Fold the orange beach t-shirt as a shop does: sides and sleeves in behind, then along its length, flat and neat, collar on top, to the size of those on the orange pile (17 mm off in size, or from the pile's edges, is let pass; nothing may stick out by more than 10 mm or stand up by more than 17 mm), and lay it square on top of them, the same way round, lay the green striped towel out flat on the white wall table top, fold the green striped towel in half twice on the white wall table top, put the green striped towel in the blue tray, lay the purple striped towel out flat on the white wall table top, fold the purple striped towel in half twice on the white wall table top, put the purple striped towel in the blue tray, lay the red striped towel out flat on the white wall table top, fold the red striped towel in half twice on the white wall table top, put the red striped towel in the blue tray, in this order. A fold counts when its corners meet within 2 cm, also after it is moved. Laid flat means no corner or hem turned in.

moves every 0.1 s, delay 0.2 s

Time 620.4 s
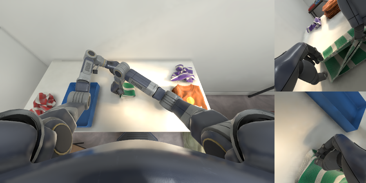C562 R472650328534594502406534495002t515537625i522553626m504553626r487549622l472549610e545611296 L464648370524597502403524494031t515476625i521430625m503430626r487430622l472429609e428608296 E500562

R497502500500500497500
R496504501500500496500 Li498502500
R494505503500500496500
R493506503501500495500
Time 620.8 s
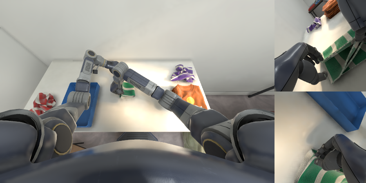C562 R471650329536593502407536494002t515537625i522553626m504553626r487548622l472549610e544610297 L464648370524597502403524494030t515476625i521431625m504430626r487430622l472429609e428608296 E500562

R493507503501500495500
R494507503501501496500 Lm500500499
R495507502500501497500
R496507501500500498500 Li500501500
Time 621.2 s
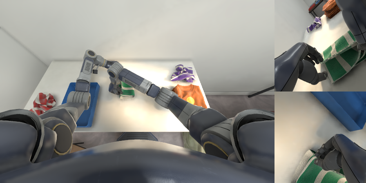C562 R468653330543590502410543495002t515536625i522553626m504553626r487548622l472549610e539607299 L464648371524597502403524494030t515476625i520431625m504431626r487430622l472429609e428608296 E500562

R497507501501500498500 Lm501500500
R498506500
R499504500
R500502500500499500500
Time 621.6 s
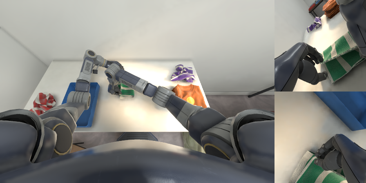C562 R467657331546589503412547495002t515536625i522553626m504553626r487548622l472549610e535605300 L464648371524597502403524494030t515476625i521432625m504431625r487430622l472429609e428608296 E500562

hold
R501499499500500500500
Li500500499
Rm500504500r500504500l499503500
Li500499500m500499501
Rm500504500l499503500
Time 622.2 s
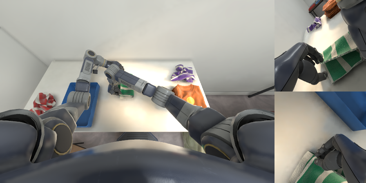C562 R466658332547588503412547495002t515536625i522553626m504553626r487547622l472549610e534604300 L464648371524597502403524494030t515476625i521432625m504431625r487430622l472429609e428608296 E500562

Rm500504500r501504500l499505501
Rm500504500l498505501
Rm500504500r501504500l499505501 Lm500501500
Rm500504499r501504500l499505501
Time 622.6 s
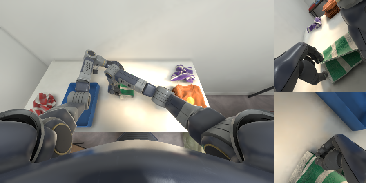C562 R466658332547588503412547495004t515538625i522554627m504560627r487552622l471553610e534604300 L464648371524597502403524494031t515476625i521431625m504430626r487430622l472429609e428608296 E500562

Rm500504499l499505501
Rm500504499r500503500l500505500
Rm500504499r500503500l500504500 Lm500501499
Rm500504500r500503500l500505500
